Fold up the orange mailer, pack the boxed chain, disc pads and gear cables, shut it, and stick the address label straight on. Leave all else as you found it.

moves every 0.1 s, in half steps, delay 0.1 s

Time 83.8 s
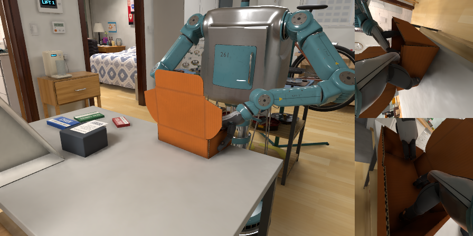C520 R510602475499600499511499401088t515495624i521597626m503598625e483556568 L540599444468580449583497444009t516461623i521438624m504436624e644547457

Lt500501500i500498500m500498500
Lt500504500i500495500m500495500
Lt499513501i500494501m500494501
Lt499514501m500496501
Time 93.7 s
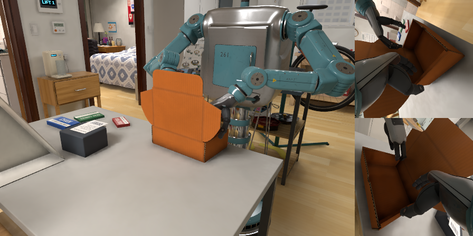C520 R498578474500600495496495400074t516502625i521591626m504592625e475549567 L533583438480589458588497452043t515482625i521424626m504424625e634539449

R498500502t499501500i500499500m500497500 L502498500502498500500t500502500i500498500m500499500
R487494514504500501500i500500499m500499500 L518488500513484497500t500504500i500497500m500497500
R476486526506502499500t500508500i500496500m500498500 L535476497526470495500t500502500i500499500m500499500
R472484529506510499500t500499500i500501500m500499500 L544472497530462494500t501505500i500495500m500495500
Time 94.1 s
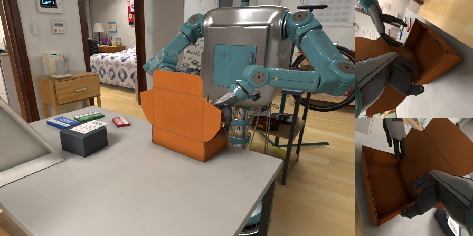C520 R495577476500600497495497400071t515505625i521590625m504590625e473547568 L537581438486593465592499462048t515485625i521422626m504422625e636538449

R473488529504518499500t500501500i500498500m500498500 L545472499532460492500t501502500i500498500m500498500
R480492528502526500500t500499500i500500501m500499500 L547474502530460494500t500505500i500495500m500495500
R485496525502532500500t500498500i500502500m500502500 L551476502525458497500t500502500i500498500m500498500
R487498524502536500500t500493500i500506500m500506500 L552478505522456501500t500504500i500496500m500496500
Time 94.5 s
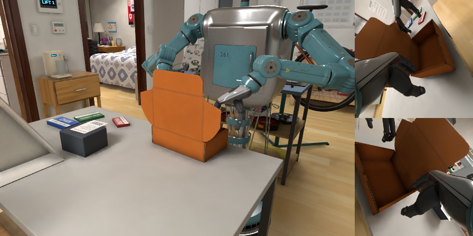C520 R491575483500600499477499403070t515505625i521590626m504590625e472547573 L548576439498599483600501491057t515489625i521418626m504417625e644536449

R489498524502536500500t500495500i500503500m500504500 L554478505520454500500t500502500i500498500m500498500
R489498524500534500500t500492500i500507500m500507500 L556478506520454500500t500504500i500496500m500497500
R487498524500534500500t500496500i500504500m500504500 L552480507520456502500
R483498525502536500500t500493500i500507500m500508500 L532488505512472500500
